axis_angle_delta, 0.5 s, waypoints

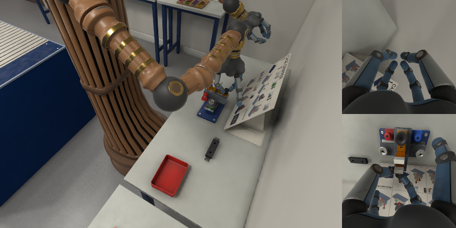R 593 37 160, 10 -11 -99, 73 68 0, 18, tips 0 -18 178, 116 0 177, 0 20 177, -116 0 177. L 674 459 239, 75 27 -60, -11 95 29, 19, tips 0 19 179, 20 0 179, 0 -19 179, -19 0 179. Base. Camera 654 -721 845, -27 57 -78, 90 43 0

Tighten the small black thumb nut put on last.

right position: 0.1 0.0 0.0; rotation: 0.08 0.13 0.99 30.9; gripper: 2.2; thumb: 0.0 -0.2 0.0; index: 0.1 0.0 -0.1; middle: 0.0 0.2 0.0; ring: -0.3 0.0 -0.1
left position: 0.0 0.0 0.0; thumb: 0.0 0.1 0.0; index: 0.0 0.1 0.0; middle: 0.0 0.0 0.0; ring: 0.0 0.0 0.0
base: 0.0 0.0 0.0
